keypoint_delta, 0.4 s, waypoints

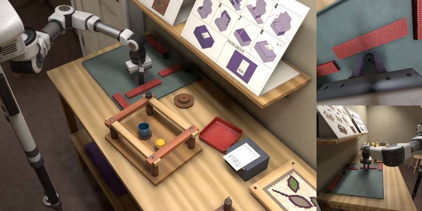R -135 1197 1375, 1 100 0, -90 1 -43, 29. Base. Camera 2018, -3 70 71, 100 4 0

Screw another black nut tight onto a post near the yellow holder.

R500465500489501494512501505 B500500500
